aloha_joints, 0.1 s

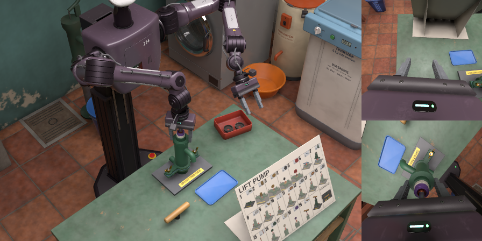R joints 130 22 -128 114 -57 25 -123, 431 -89 213, 0 -1 -100, -86 -51 0, 64. L joints 99 74 -108 122 -39 -24 -69, 553 236 210, 69 -19 -70, -27 -96 0, 57. Torso joints 751. Base. Camera 1274 -976 1547, -48 51 -71, 74 67 -3
[1.722, 1.292, -1.876, 2.130, -0.685, -0.424, -1.196, 0.52, 2.269, 0.376, -2.231, 1.987, -0.990, 0.439, -2.150, 0.58, 0.751, 0.000, 0.000, 0.000]

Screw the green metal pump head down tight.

[1.723, 1.293, -1.876, 2.133, -0.686, -0.426, -1.195, 0.52, 2.222, 0.405, -2.174, 1.978, -1.059, 0.419, -1.760, 0.45, 0.751, 0.000, 0.000, 0.000]
